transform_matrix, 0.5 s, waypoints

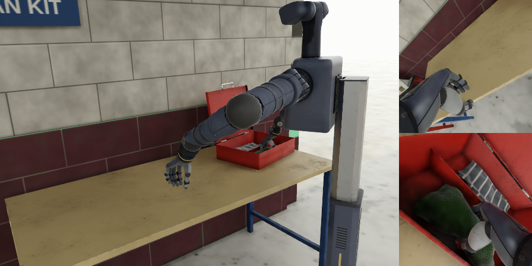R 393 -547 35, -21 0 -98, 97 -10 -21, 48, tips 15 15 124, 21 77 125, 4 77 125, -13 78 121, -27 79 109. L 431 372 195, -1 1 -100, -92 39 1, 24, tips 15 -27 124, 21 -66 125, 4 -66 125, -12 -67 121, -28 -69 109. Base. Camera -227 1323 697, 50 -83 -25, -86 -50 -4
right matrix: 0.100 0.972 -0.212 0.393 0.995 -0.103 -0.003 -0.547 -0.025 -0.210 -0.977 0.035; gripper: 0.048; thumb: 0.015 0.015 0.124; index: 0.021 0.077 0.125; middle: 0.004 0.077 0.125; ring: -0.013 0.078 0.121; little: -0.027 0.079 0.109
left matrix: -0.387 -0.922 -0.006 0.431 -0.922 0.387 0.006 0.372 -0.003 0.008 -1.000 0.195; gripper: 0.024; thumb: 0.015 -0.027 0.124; index: 0.021 -0.066 0.125; middle: 0.004 -0.066 0.125; ring: -0.012 -0.067 0.121; little: -0.028 -0.069 0.109
base: 0.000 0.000 0.000

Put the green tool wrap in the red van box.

right matrix: 0.107 0.970 -0.216 0.393 0.994 -0.108 0.008 -0.547 -0.016 -0.216 -0.976 0.033; gripper: 0.051; thumb: 0.015 0.014 0.124; index: 0.021 0.080 0.125; middle: 0.004 0.080 0.125; ring: -0.013 0.080 0.122; little: -0.027 0.082 0.109
left index: 0.021 -0.067 0.125
